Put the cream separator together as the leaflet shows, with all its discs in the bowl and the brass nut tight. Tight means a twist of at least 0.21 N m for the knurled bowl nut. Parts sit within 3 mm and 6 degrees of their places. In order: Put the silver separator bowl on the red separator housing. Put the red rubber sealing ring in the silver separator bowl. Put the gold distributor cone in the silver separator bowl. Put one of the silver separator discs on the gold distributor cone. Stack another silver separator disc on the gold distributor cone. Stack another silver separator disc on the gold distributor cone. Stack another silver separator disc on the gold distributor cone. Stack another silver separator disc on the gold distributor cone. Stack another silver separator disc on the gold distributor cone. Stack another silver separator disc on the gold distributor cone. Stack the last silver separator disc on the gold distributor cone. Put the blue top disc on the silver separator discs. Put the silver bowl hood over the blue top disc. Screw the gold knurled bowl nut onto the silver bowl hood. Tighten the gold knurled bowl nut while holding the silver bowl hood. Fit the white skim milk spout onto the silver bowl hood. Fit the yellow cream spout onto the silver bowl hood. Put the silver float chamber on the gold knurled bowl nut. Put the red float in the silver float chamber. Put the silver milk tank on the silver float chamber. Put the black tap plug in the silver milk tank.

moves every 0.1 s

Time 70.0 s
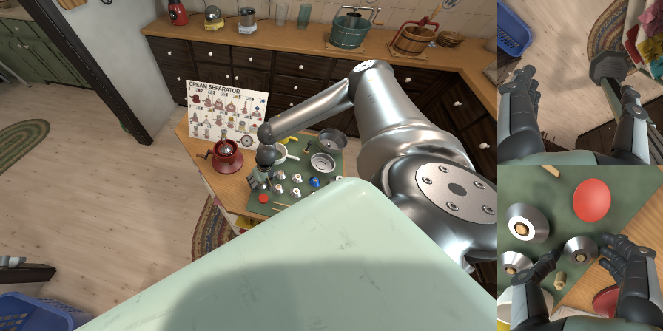C557 R516675337499600500406499465061t500460645i523538646m500539647r477539647e575558347 L369592245500600500588500548126t500576645i523426647m500426647r477426647e395483181 E471557

Rt500505500i500495500m500495500r500495500
Rt500505500i500495500m500495500r500495500
Rt500505500i500495500m500494500r500495500
Rt500503500i500499500m500498500r500498500
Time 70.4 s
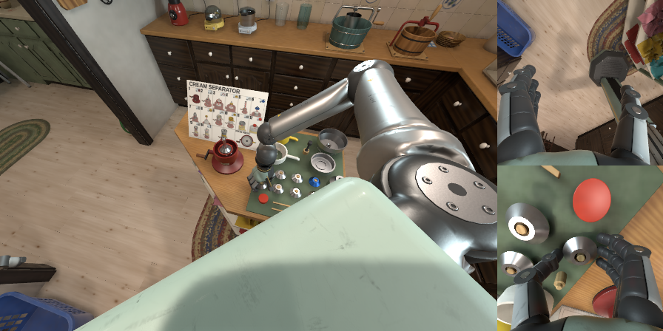C557 R516675337499600500406499465051t500465645i523532647m500534647r477532647e575558347 L369592245500600500588500547126t500576645i523426647m500426647r477426647e395483181 E471557

Rt500506499i500498499m500497499r500498499
Rt500507498i500498499m500496499r500498499
hold
Rt500507499i500497500m500492499r500497500
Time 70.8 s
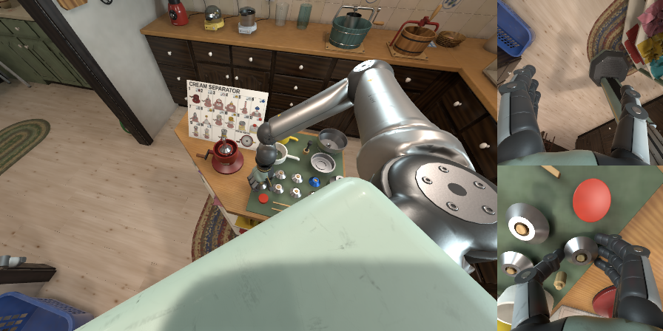C557 R516675337499600500406499465050t500467644i523530646m500535647r477530646e575558347 L369592245500600500588500547126t500576645i523426647m500426647r477426647e395483181 E471557

hold
Rm500491499
Rt500506499i500498500m500490499r500498500
R500495499
R500485499
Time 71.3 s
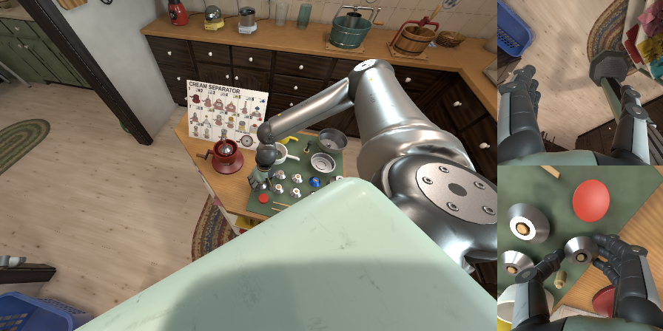C557 R516674337499600500406499465049t500468645i523527646m500535647r477527646e575557347 L369592245500600500588500547126t500576645i523426647m500426647r477426647e395483181 E471557

R498474502m500492499
R494465505t500505499m500493499r500501500e501480501
R487460511e493475503
R478460519t500504499i500501500
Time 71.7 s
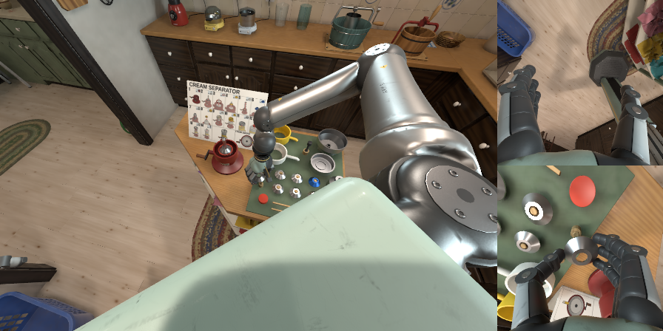C557 R512659341499600500406499465050t500468645i523527646m500535647r477528646e576550347 L369592245500600500588500548126t500576645i523426647m500426647r477426647e394484181 E471557

R473461524
R471461526i500499500m500491498
R472461525t500505499i500499500r500499500
R472462524t500506499
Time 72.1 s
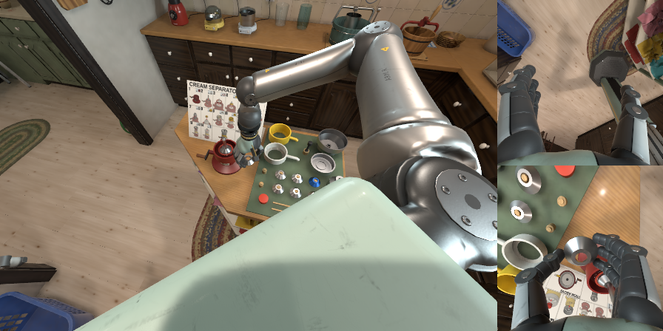C557 R500642352499600499406499465050t500467645i523527646m500534647r477528646e568541349 L369592245500600500588500548126t500576645i523426647m500426647r477426647e395484181 E471557

R472462525t500507499e474479502
R471463526e469475500
R468471528e464476499
R464483531e455483498
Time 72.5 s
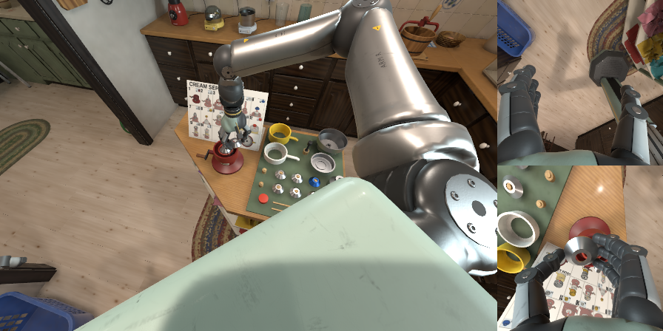C557 R486628365499600499406499465049t500467645i523527646m500535647r477527646e555531349 L369592245500600500588500547126t500576645i523426647m500426647r477426647e395484181 E471557

R464496532
R469510527t500505499m500493499
R480518518
R492521508m500492499
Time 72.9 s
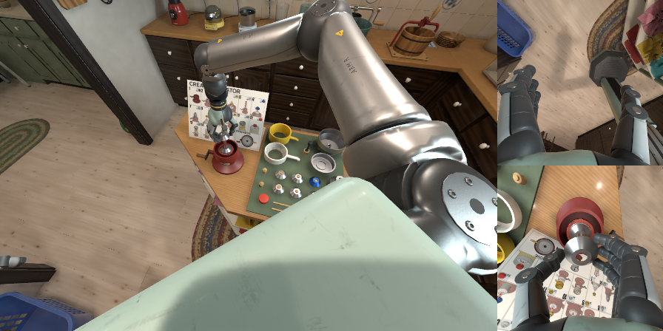C557 R474633375499600499406499465050t500467645i523527646m500535647r477527646e539532348 L369592244500600500588500547126t500576645i523426647m500426647r477426647e395483181 E471557

R500517502
hold
Re500506501
hold
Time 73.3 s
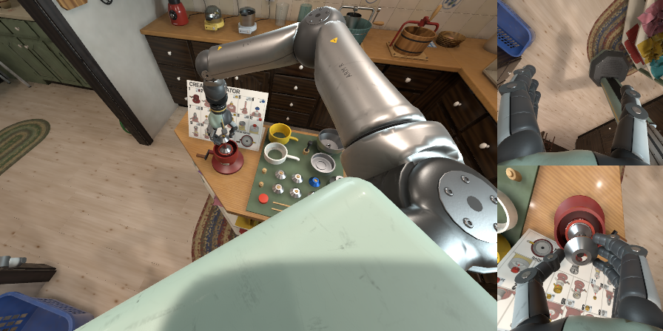C557 R474636375499600499406499465050t500467645i523527646m500535647r477527646e538536349 L369592244500600500588500547126t500576645i523426647m500426647r477426647e395484181 E471557

hold
hold
R502506499
R503513500499500501500
